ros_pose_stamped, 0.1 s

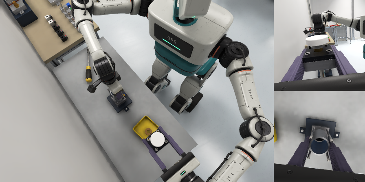R 458 -91 112, 1 0 -100, -21 -98 0, 47. L 520 199 281, -20 -98 0, -98 20 1, 60. Base. Camera 592 265 961, -23 -31 -92, -66 75 -9
right_pose: {position: {x: 0.4584, y: -0.0908, z: 0.1117}, orientation: {x: -0.994, y: 0.106, z: -0.007, w: 0.000}}
right_gripper: {position: 0.0469}
left_pose: {position: {x: 0.5198, y: 0.1988, z: 0.2809}, orientation: {x: 0.448, y: -0.548, z: 0.444, w: 0.549}}
left_gripper: {position: 0.0600}
base: {forward: 0.0000, left: 0.0000, turn_left: 0.000}

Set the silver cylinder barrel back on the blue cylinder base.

right_pose: {position: {x: 0.4585, y: -0.0922, z: 0.1057}, orientation: {x: -0.994, y: 0.106, z: -0.007, w: 0.001}}
right_gripper: {position: 0.0386}
left_pose: {position: {x: 0.5194, y: 0.1986, z: 0.2823}, orientation: {x: 0.449, y: -0.549, z: 0.444, w: 0.548}}
left_gripper: {position: 0.0497}
